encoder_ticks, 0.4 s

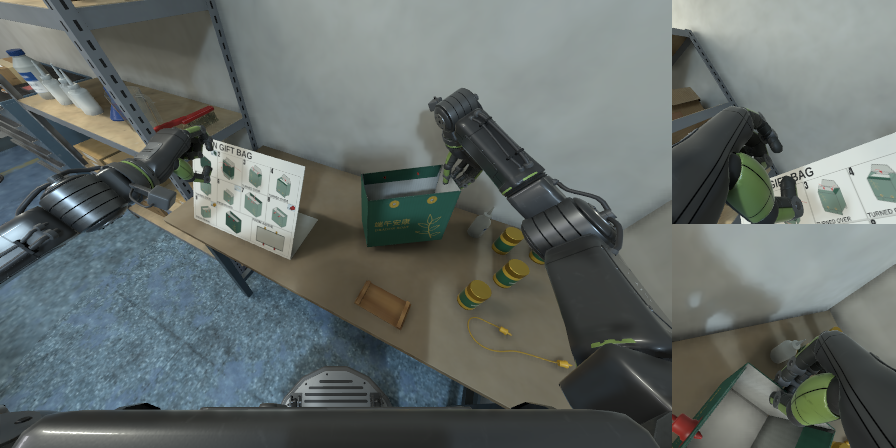R joints 73 30 -55 66 33 -113 97, 606 -324 1002, -1 11 -99, 17 -98 -11, 0, tips 16 39 124, 22 51 126, 4 50 125, -12 48 122, -27 49 109. L joints 28 76 -24 127 27 -32 61, 522 270 1127, 66 -26 -71, -71 11 -70, 17, tips 17 -25 106, 17 -69 108, 6 -44 74, -10 -40 66, -21 -39 60. Torso joints 447. Base. Head 0 50. Camera 101 1 1411, 64 0 -77, 0 -100 0
2877,2389,1421,2803,2424,763,3152,0,16,39,124,22,51,126,4,50,125,-12,48,122,-27,49,109,2363,2917,1773,3494,2358,1683,2748,17,17,-25,106,17,-69,108,6,-44,74,-10,-40,66,-21,-39,60,447,0,0,2048,2047,2616

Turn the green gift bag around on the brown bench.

2979,2425,1210,2812,2651,727,3437,0,17,71,108,19,30,115,4,45,122,-12,45,120,-27,49,109,2363,2918,1773,3494,2358,1684,2748,17,17,-24,106,18,-69,108,6,-44,73,-10,-40,66,-21,-39,60,447,0,0,2048,2048,2616
